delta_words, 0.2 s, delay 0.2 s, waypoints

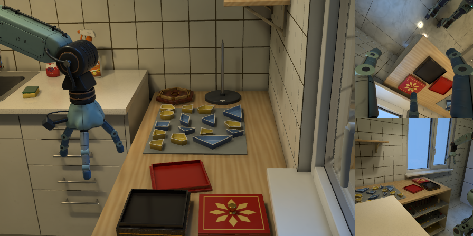R -233 508 986, 0 100 0, -8 0 100, 142, tips 0 -82 147, 71 41 147, -71 41 147. Base. Camera 876, -1 38 92, 100 4 0

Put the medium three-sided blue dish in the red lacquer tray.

R right 1 up 1 near 1 tipaway 0 B501540463
